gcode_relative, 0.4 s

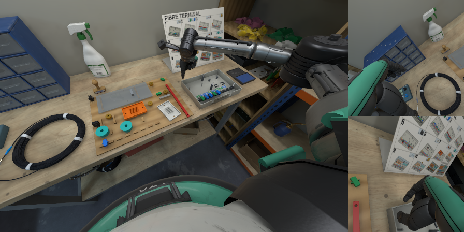R 591 -241 989, 1 1 -100, 86 -50 0, 12, tips 15 27 124, 15 66 125, 6 43 74, -10 40 66, -22 39 59. L 361 378 1301, 0 -1 -100, -99 -16 0, 96, tips 15 12 123, 21 -106 124, 4 -106 125, -13 -107 122, -28 -104 102. Base. Head -18 52. Camera 95 -23 1364, 54 -19 -82, -30 -95 2

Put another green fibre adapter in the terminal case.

T1 G91 G1 X48.6 Y62.9 Z-4.3 A-0.2 B0.5 C-15.5 S12.6
